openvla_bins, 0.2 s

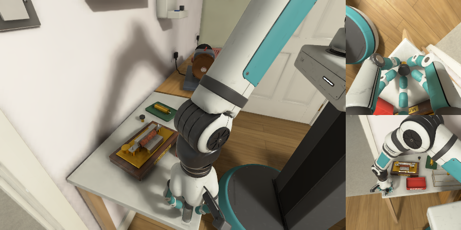R 41 218 400, -2 81 58, -84 -33 43, 33, tips 0 -24 147, 24 -7 146, 15 20 146, -14 20 147, -22 -7 147. Camera 443, 2 -81 -59

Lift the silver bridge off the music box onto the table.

128 128 128 128 128 128 58 128 129 128 127 128 129 127 127 128 128 128 128 128 128 128
